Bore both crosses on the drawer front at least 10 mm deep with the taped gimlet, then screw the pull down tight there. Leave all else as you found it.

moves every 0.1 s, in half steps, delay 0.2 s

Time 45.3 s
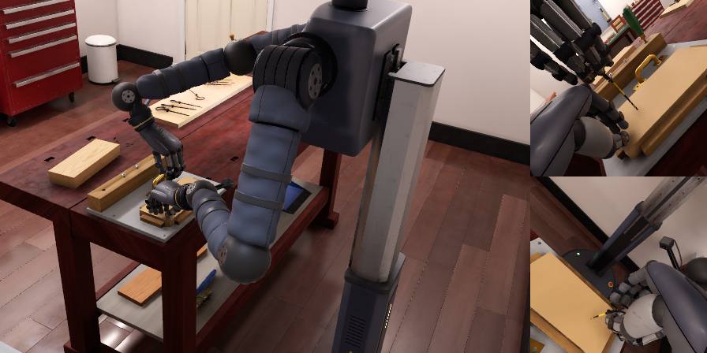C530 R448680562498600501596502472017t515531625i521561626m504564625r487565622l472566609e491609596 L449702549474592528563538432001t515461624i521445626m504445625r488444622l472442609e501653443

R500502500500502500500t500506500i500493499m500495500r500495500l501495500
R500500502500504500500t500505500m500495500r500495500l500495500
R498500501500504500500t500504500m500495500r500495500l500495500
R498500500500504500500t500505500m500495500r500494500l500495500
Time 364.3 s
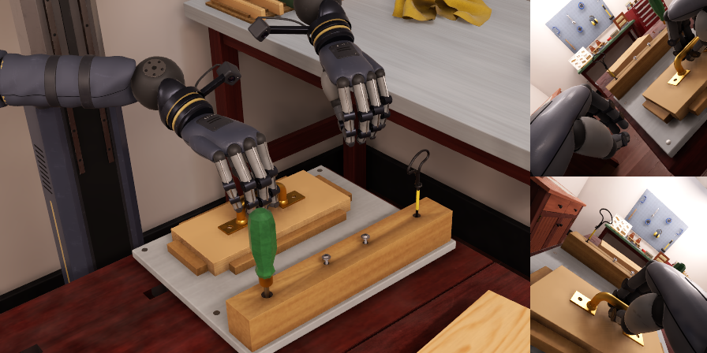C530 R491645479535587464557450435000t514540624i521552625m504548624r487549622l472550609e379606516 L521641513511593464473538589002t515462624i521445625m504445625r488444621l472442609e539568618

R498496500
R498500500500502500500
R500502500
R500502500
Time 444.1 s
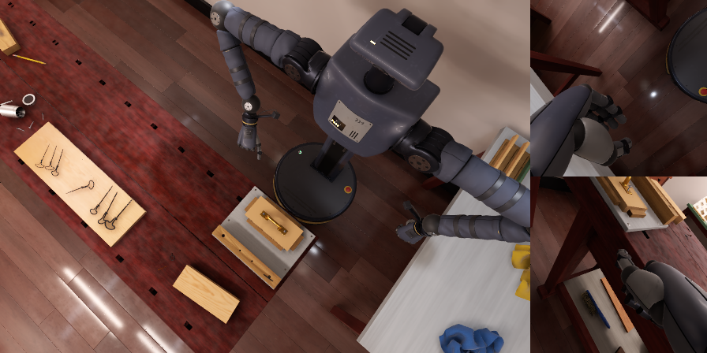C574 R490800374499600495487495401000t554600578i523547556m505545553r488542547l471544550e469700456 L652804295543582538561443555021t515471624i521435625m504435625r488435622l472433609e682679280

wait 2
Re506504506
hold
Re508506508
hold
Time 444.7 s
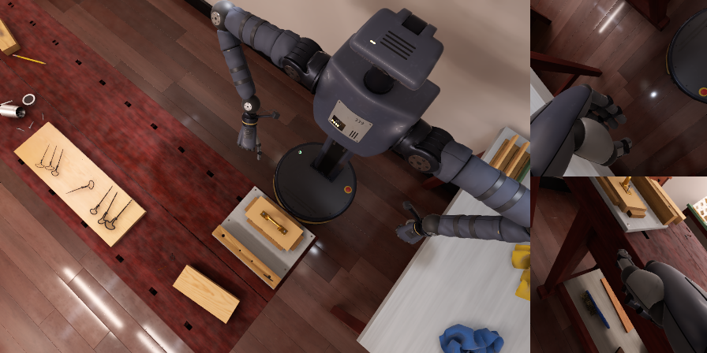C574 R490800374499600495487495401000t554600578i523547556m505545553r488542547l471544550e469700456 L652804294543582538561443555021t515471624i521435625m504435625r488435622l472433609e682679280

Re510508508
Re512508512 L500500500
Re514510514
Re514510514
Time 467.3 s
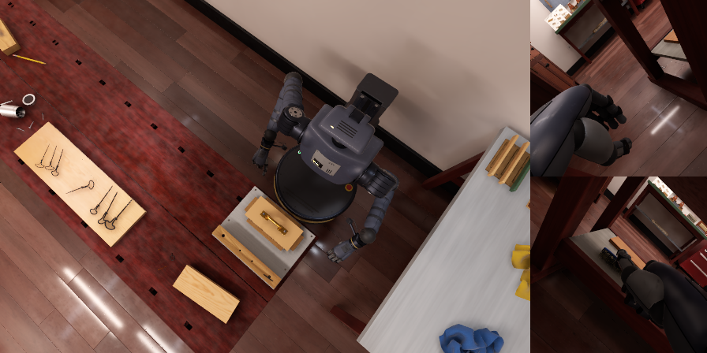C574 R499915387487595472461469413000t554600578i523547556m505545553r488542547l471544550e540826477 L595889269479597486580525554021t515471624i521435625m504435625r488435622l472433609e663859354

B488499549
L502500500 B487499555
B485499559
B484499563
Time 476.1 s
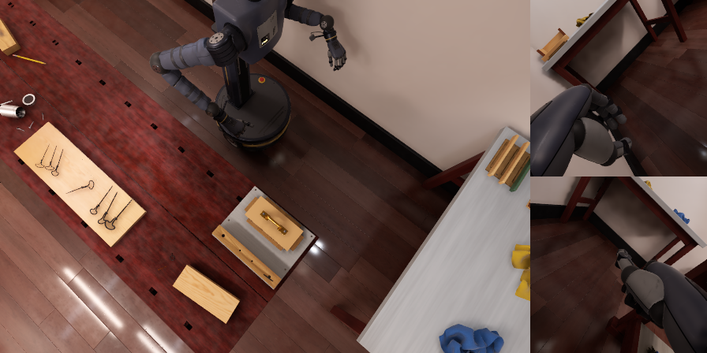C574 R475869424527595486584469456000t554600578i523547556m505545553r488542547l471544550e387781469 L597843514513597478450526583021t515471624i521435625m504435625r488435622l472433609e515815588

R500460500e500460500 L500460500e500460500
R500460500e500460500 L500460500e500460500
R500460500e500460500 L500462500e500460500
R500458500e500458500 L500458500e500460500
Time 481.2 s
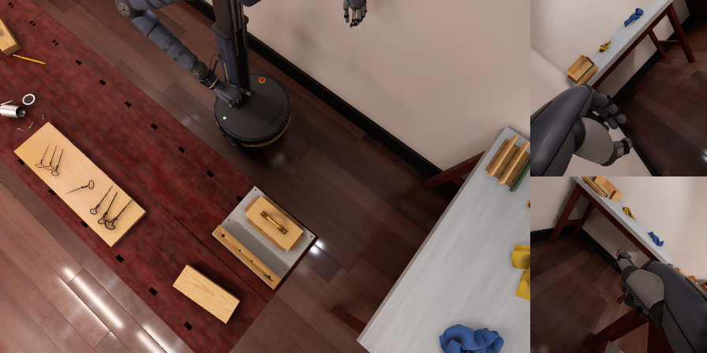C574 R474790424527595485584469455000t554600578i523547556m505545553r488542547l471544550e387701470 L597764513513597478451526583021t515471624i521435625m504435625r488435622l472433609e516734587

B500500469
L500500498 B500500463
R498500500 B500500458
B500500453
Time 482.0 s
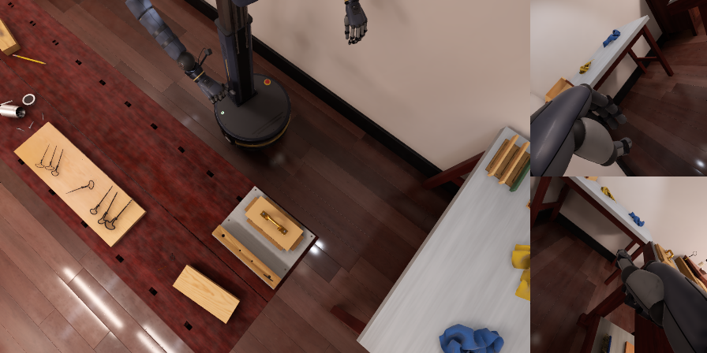C574 R455790428524595480573469439000t554600578i523547556m505545553r488542547l471544550e380701491 L595765489508597476470526592021t515471624i521435625m504435625r488435622l472433609e531734578

B500500432
B500500428
B500500426
B500500423
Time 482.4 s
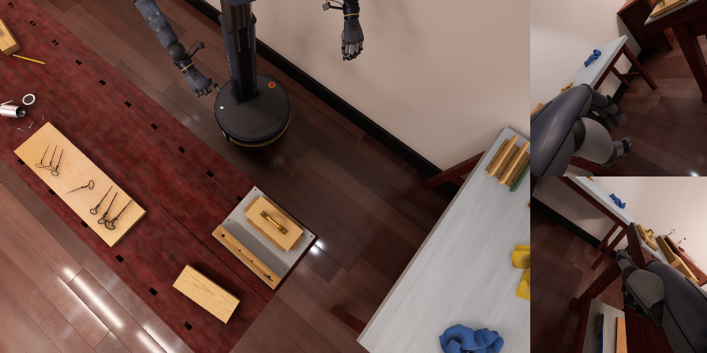C574 R439790435519595476560469426000t554600578i523547556m505545553r488542547l471544550e377701511 L588765468503597475488526596021t515471624i521435625m504435625r488435622l472433609e542734568

B500500420
R500500502 B500500418
L498500498 B500500416
B500500415
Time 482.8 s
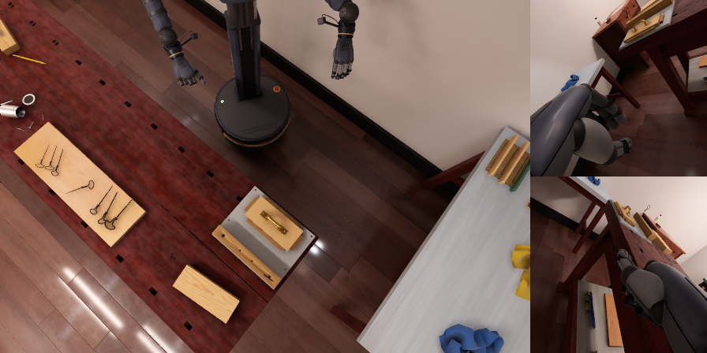C574 R422790447513595472541469414000t554600578i523547556m505545553r488542547l471544550e379701536 L574765445497597475510525596021t515471624i521435625m504435625r488435622l472433609e553734553

L500498500 B500500414
B500500413
B501500413
L500500500 B501500413
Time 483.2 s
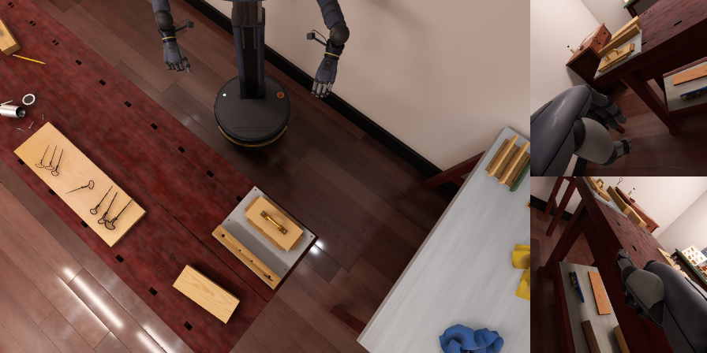C574 R407790465506595470518469407000t554600578i523547556m505545553r488542547l471544550e388701561 L554764424491597476534525590021t515471624i521435625m504435625r488435622l472433609e561734534

B500500414
B500500415
B500500417
B500500418
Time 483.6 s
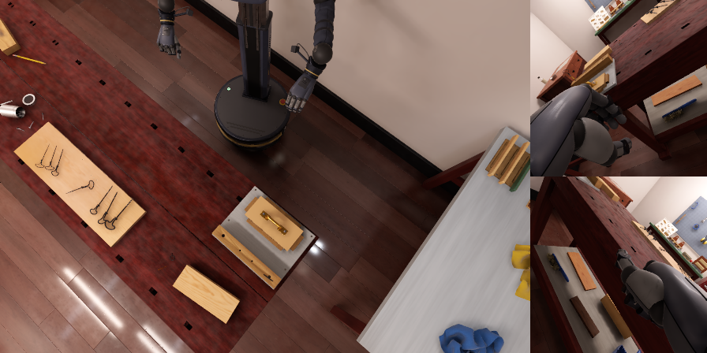C574 R397790486498595469493469405000t554600578i523547556m505545553r488542547l471544550e404701584 L528764408485597480557525578021t515471624i521435625m504435625r488435622l472433609e563734513

B500500420
B500500423
B500500426
B500500429
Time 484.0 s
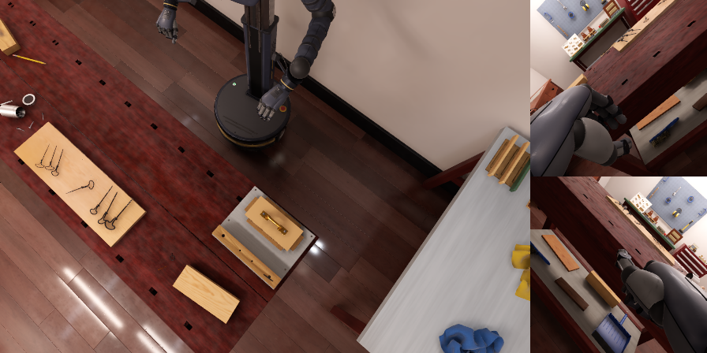C574 R393790508490595471470469410000t554600578i523547556m505545553r488542547l471544550e424701601 L501764400480597484574525562021t515471624i521435625m504435625r488435622l472433609e561734493

B500500433
B500500437
B500500441
L502500500 B500500445
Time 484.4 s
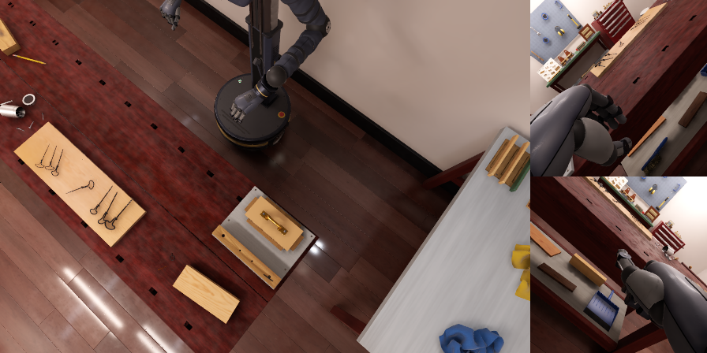C574 R394790527484595473451469418000t554600578i523547556m505545553r488542547l471544550e444701612 L476764399477597488586525545021t515471624i521435625m504435625r488435622l472433609e554734477

B500500449
B500500454
B500500459
R498500498 B500500465
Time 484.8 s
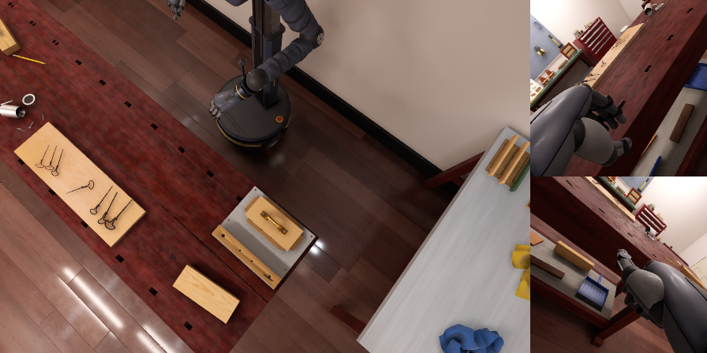C574 R398790542480595476438469428000t554600578i523547556m505545553r488542547l471544550e461701617 L457764402476597492592525530021t515471624i521435625m504435625r488435622l472433609e548734465

B500500470
B500500475
B500500481
L502500500 B500500487
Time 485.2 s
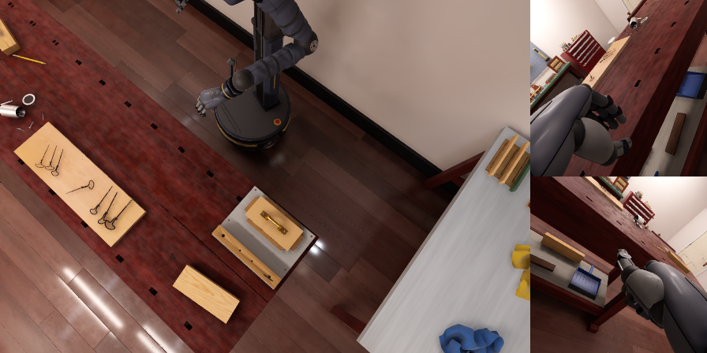C574 R401790551477595479431469435000t554600578i523547556m505545553r488542547l471544550e472701619 L445764405475597495595525519021t515471624i521435625m504435625r488435622l472433609e542734459

B500500493
hold
L500500498
hold
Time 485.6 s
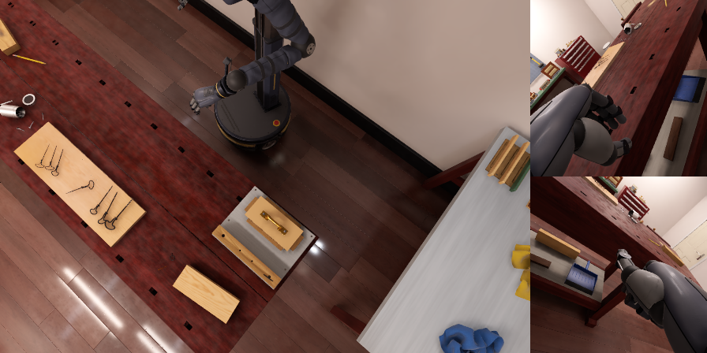C574 R403790554476595480428469438000t554600578i523547556m505545553r488542547l471544550e477701619 L441764407475597496595526515021t515471624i521435625m504435625r488435622l472433609e540734456

hold
hold
R500498524498522492500
R497496552498546484500
R497496574498566476500
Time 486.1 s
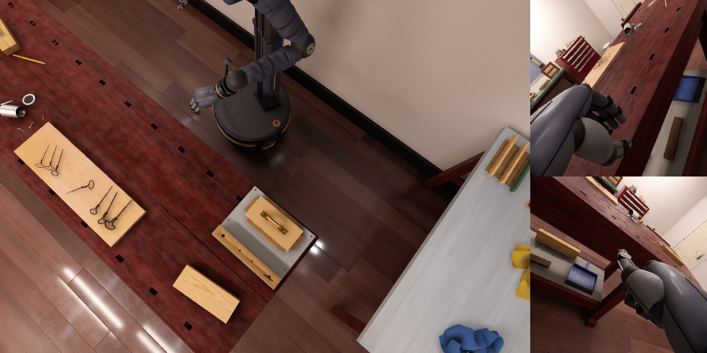C574 R403790555477595480427469439000t554600578i523547556m505545553r488542547l471544550e477701619 L441764407475597496595526515021t515471624i521435625m504435625r488435622l472433609e540734456

R495494586498580472500
R495494594496586470500
R493494598496588468500
R493496600498588468500
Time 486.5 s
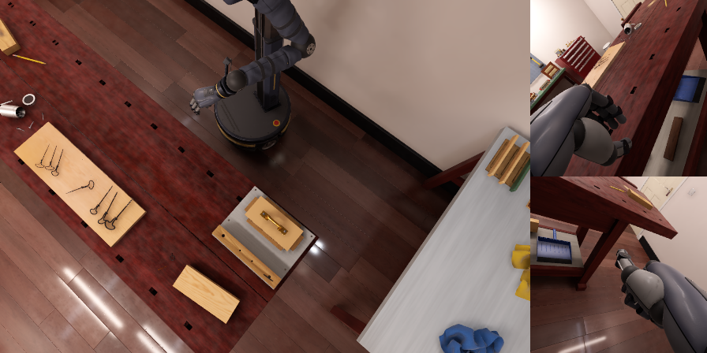C574 R402790572487598488402485485000t554600578i523547556m505545553r488542547l471544550e492701608 L441764407475597496595526515021t515471624i521435625m504435625r488435622l472433609e540734456

R495496600498588468500e505562426
R495496596498586470500e479566448
R493494588498578472500
R495496572498564476500
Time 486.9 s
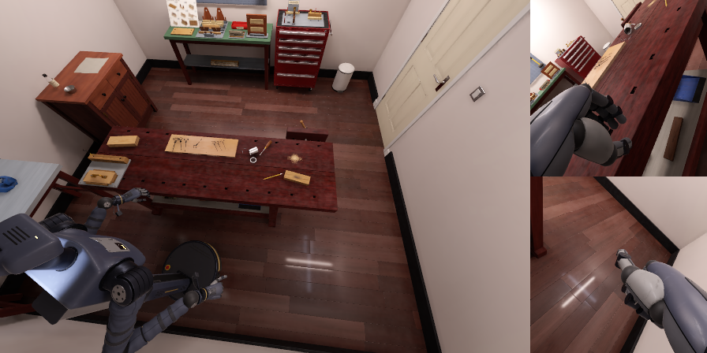C564 R427822225491599509599508509000t554600578i523547556m505545553r488542547l471544550e345744173 L291798358519597517429526434021t515471624i521435625m504435625r488435622l472433609e236768262

R534498458490548515500
R519498476494526508500
hold
hold
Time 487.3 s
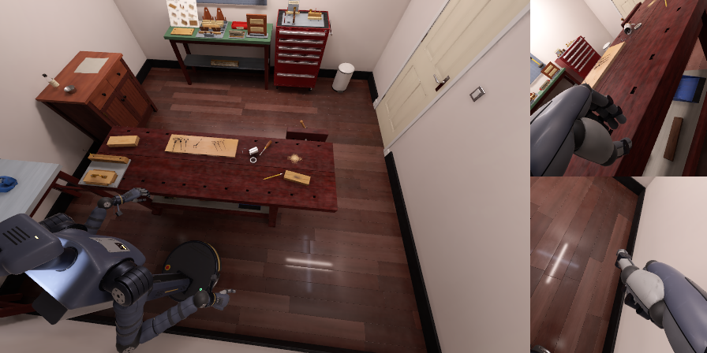C564 R435822214481598508592521466000t554600578i523547556m505545553r488542547l471544550e349756181 L291798358519597517429526434021t515471624i521435625m504435625r488435622l472433609e236768262

R502500501498500499500
R502500501
hold
hold
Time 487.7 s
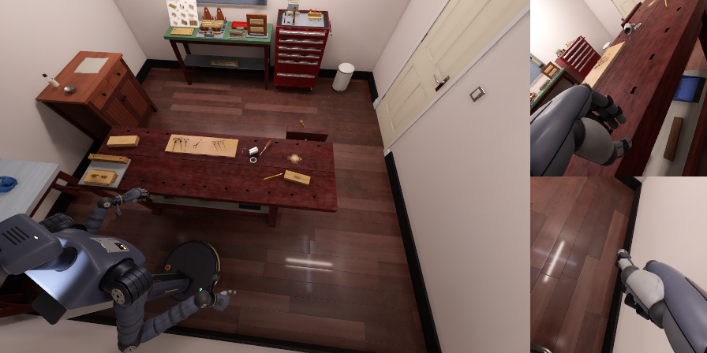C564 R435821213481598507591521465000t554600578i523547556m505545553r488542547l471544550e350757181 L291798358519597517429526434021t515471624i521435625m504435625r488435622l472433609e236768262

B500500507
B500500519
B500500534
R501500503 L498500499 B500500546
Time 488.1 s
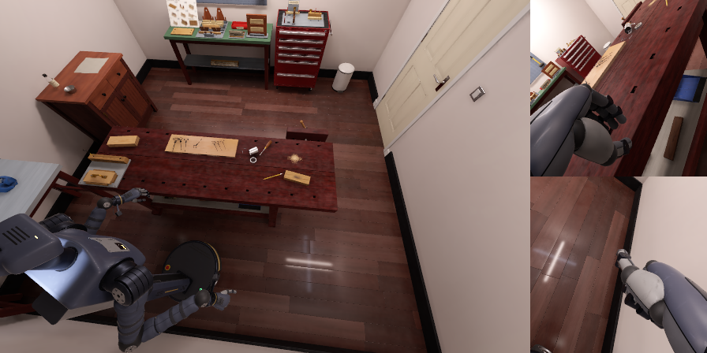C564 R435821215480598507592521466000t554600578i523547556m505545553r488542547l471544550e351757182 L290798358519597517430526433021t515471624i521435625m504435625r488435622l472433609e236768262

B500500557
L497500501 B500500565
B500500571
B500500574
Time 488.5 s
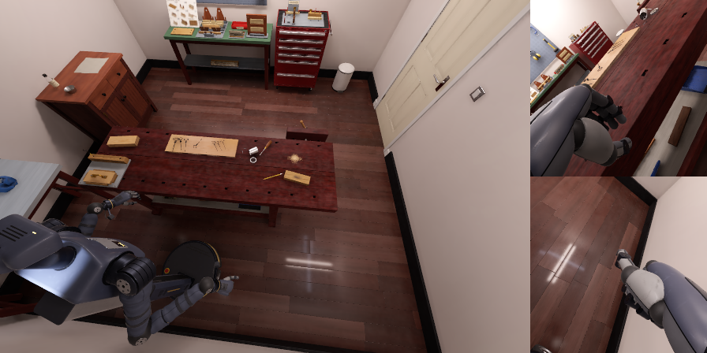C564 R439822233480598504596521480000t554600578i523547556m505545553r488542547l471544550e359757187 L273798353516597520440526424021t515471624i521435625m504435625r488435622l472433609e234768252

R499500502 B500500575
B500500573
B500500569
B500500562
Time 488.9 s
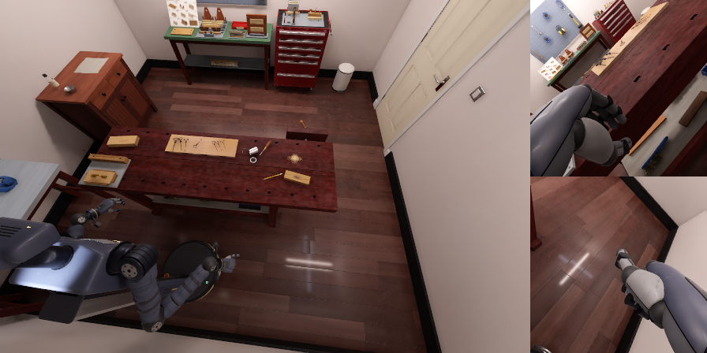C564 R438822261479598500598521501000t554600578i523547556m505545553r488542547l471544550e371757198 L251798341511597523459526413021t515471624i521435625m504435625r488435622l472433609e235767234

B500500552
R501500498 B500500541
B500500528
L502500501 B500500514
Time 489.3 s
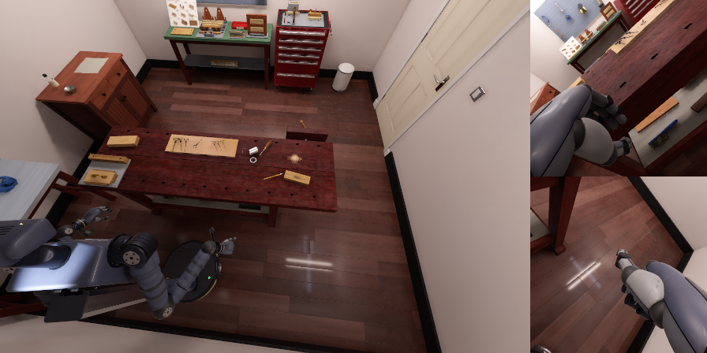C564 R434822282480598496596521518000t554600578i523547556m505545553r488542547l471544550e379757209 L235798328507597525475526407021t515471624i521435625m504435625r488435622l472433609e239767219

R502500497 L503500502
hold
hold
hold
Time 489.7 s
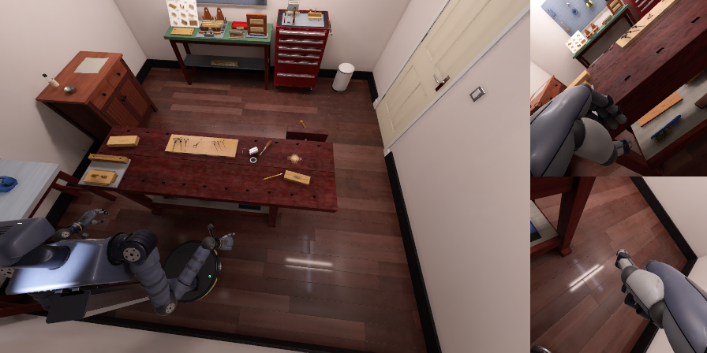C564 R432822287480598495595521522000t554600578i523547556m505545553r488542547l471544550e381757213 L232798325506597525478526406021t515471624i521435625m504435625r488435622l472433609e240768215

R498502503503496499500
R493512517513480492500
R488526535526462484500
R482538551537444477500
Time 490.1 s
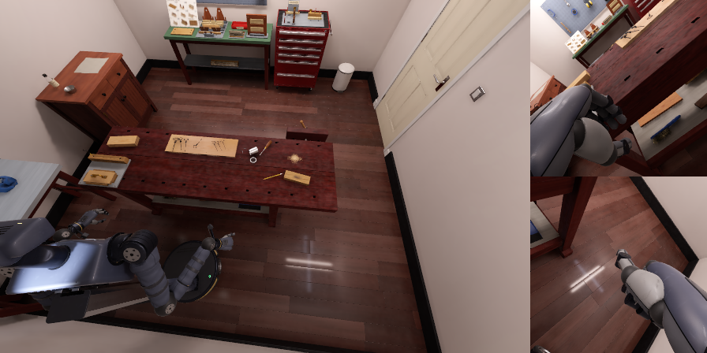C564 R432822287481598496595519525000t554600578i523547556m505545553r488542547l471544550e381757212 L232798325506597525478526406021t515471624i521435625m504435625r488435622l472433609e240768215

R480544561545434473500
R479548566549430471500
R479550566552428470500
R480552564552426470500
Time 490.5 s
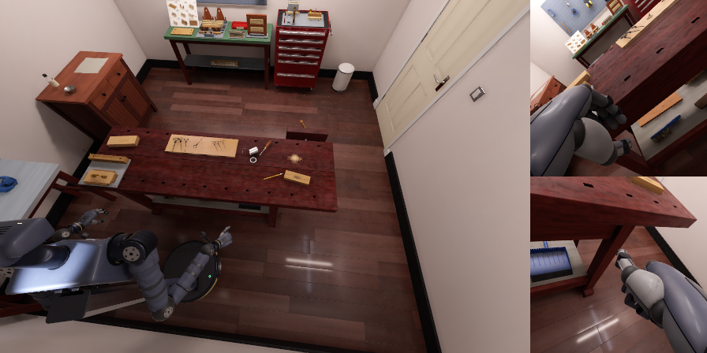C564 R429830300495598519576491564000t554600578i523547556m505545553r488542547l471544550e380753209 L232798325506597525478526406021t515471624i521435625m504435625r488435622l472433609e240768215

R481554567552426470500
R483550564548430472500e577546596
R486544556541438475500
R487538551536444479500
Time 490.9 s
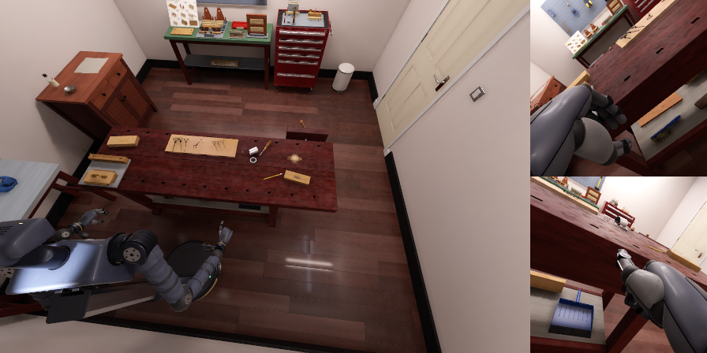C564 R425841315497585553528450582000t554600578i523547556m505545553r488542547l471544550e398755217 L232798325506597525478526406021t515471624i521435625m504435625r488435622l472433609e240768215

R491532545531452483500
R495524533525464485500
R498512518513480492500
R498504503
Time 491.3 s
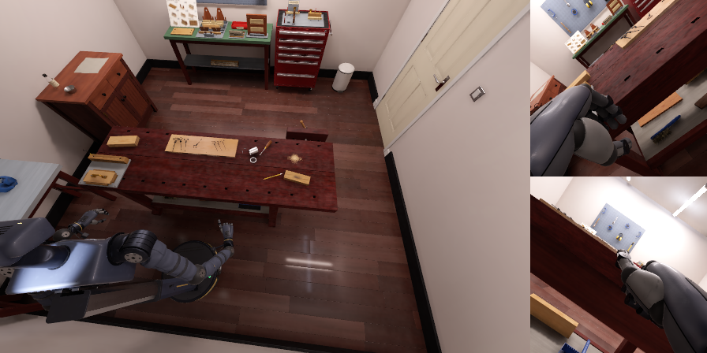C564 R422848326485570570489429569000t554600578i523547556m505545553r488542547l471544550e408766242 L232798325506597525478526406021t515471624i521435625m504435625r488435622l472433609e240768215

hold
hold
hold
hold
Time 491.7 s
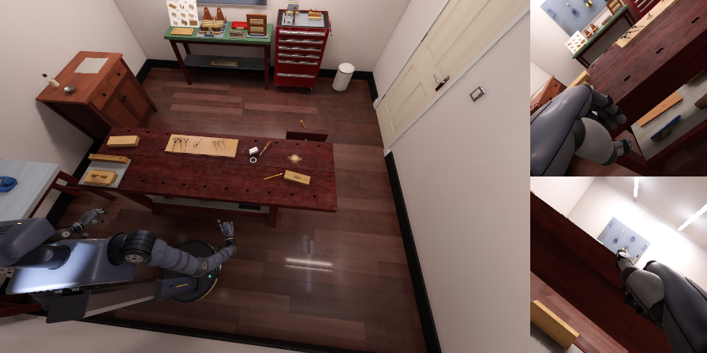C564 R422849327483568571483427566000t554600578i523547556m505545553r488542547l471544550e408768251 L232798325506597525478526406021t515471624i521435625m504435625r488435622l472433609e240768215

R502502501 L500502500
R500506500e500508500 L500506500e500508500
R500512500e500514500 L500514500e500516500
R500520500e501522498 L500520500e500522500
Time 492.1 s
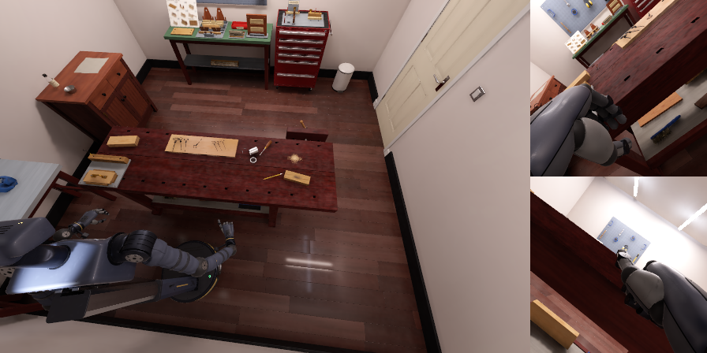C564 R422850327483568571484427566000t554600578i523547556m505545553r488542547l471544550e408768251 L232799325506597525478525406021t515471624i521435625m504435625r488435622l472433609e240768215

R500526500e500528500 L500526500e500528500
R500532500e501534498 L500532500e500534500
R500538500e500538500 L500538500e500538500
R500544500e498542506 L500544500e500540500
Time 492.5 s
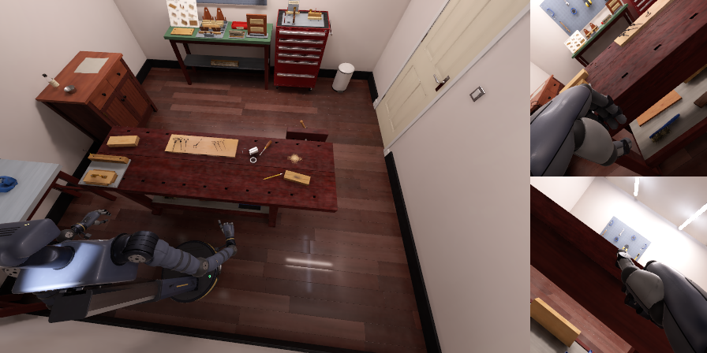C564 R422855327483568571484427566000t554600578i523547556m505545553r488542547l471544550e408773251 L232804325506597525478526406021t515471624i521435625m504435625r488435622l472433609e240772215

R500550500e497546515 L500548500e500540500
R500548500e497546515 L500548500e501540498
R500542500e499542504 L500542500e500540500
R500538500e501540498 L500538500e500540500
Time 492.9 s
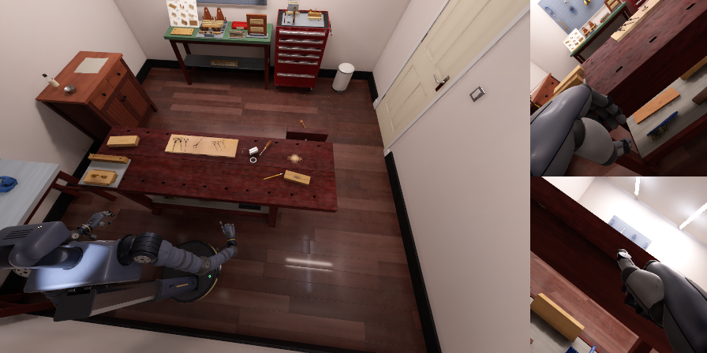C564 R422865327483568571484427566000t554600578i523547556m505545553r488542547l471544550e408782252 L232814325506597525478525406021t515471624i521435625m504435625r488435622l472433609e241780215

R500538500e502540497 L498538499e500540500
R500538500e501540498 L500538500e500540500
R500540500e499540502 L500540500e500540500
R500540500e500540500 L500538500e500540500
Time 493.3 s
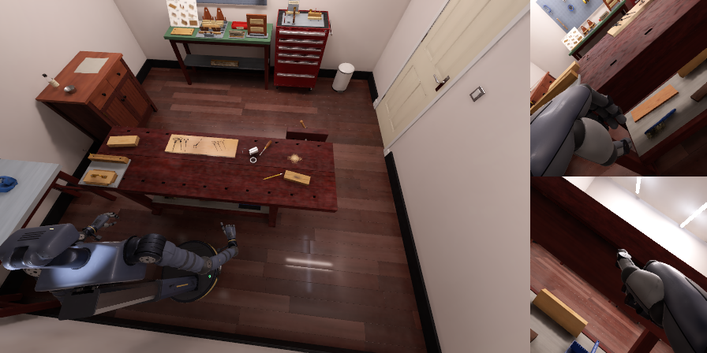C564 R422873327483568571484427566000t554600578i523547556m505545553r488542547l471544550e408791253 L232822325506597525478526406021t515471624i521435625m504435625r488435622l472433609e241789215

R500540500e501542503 L500540500e500540500
R500540500e500540500 L500540500e500540500
R500538500e501540498 L500540500e500540500
R500536500e501538496 L500538500e500540500
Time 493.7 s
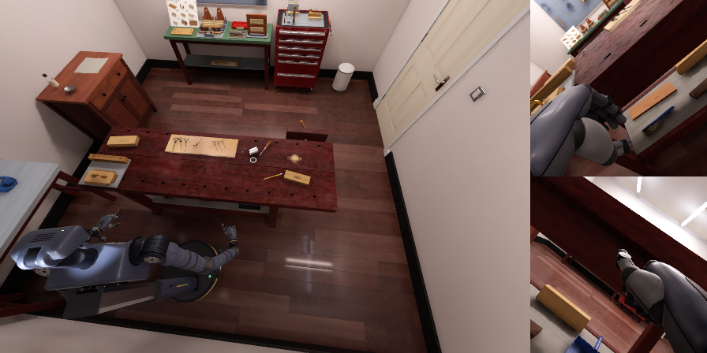C564 R422882327483568571484427566000t554600578i523547556m505545553r488542547l471544550e408799253 L232831325506597525478526406021t515471624i521435625m504435625r488435622l472433609e241798215

R500538500e501538498 L500536500e500540500
R500542500e499542504 L500540500e500540500
R502542501e499542504 L500542500e500540500
R500540500e499542502 L500542500e498540499
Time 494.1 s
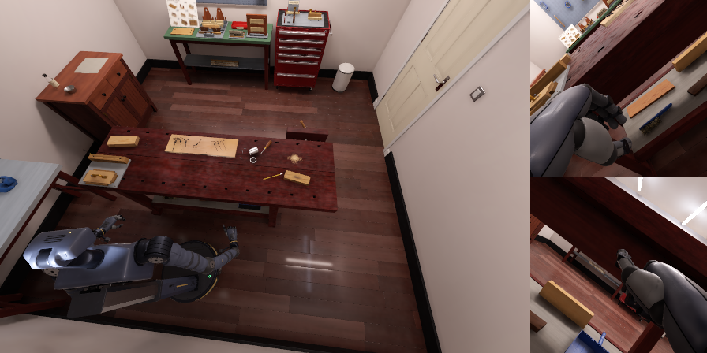C564 R422891327483568571484427566000t554600578i523547556m505545553r488542547l471544550e408808253 L232839325506597525478526406021t515471624i521435625m504435625r488435622l472433609e241806215

R500540500e500540500 L500540500e500540500
R500540500e501540498 L500540500e500540500
R500538500e501540498 L500538500e500542500
R500538500e501540498 L500538500e500540500
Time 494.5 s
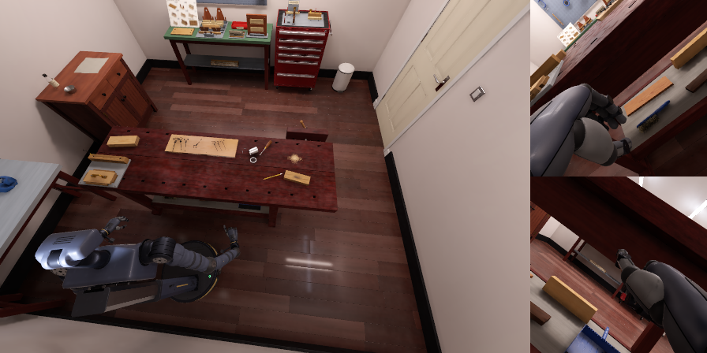C564 R422900327483568571484427566000t554600578i523547556m505545553r488542547l471544550e408817253 L232849325506597525478526406021t515471624i521435625m504435625r488435622l472433609e241815215

R500540500e500540500 L500538500e500540500
R500540500e501540498 L500540500e500540500
R500538500e501540496 L500540500e500540500
R500540500e499542502 L500542500e500540500
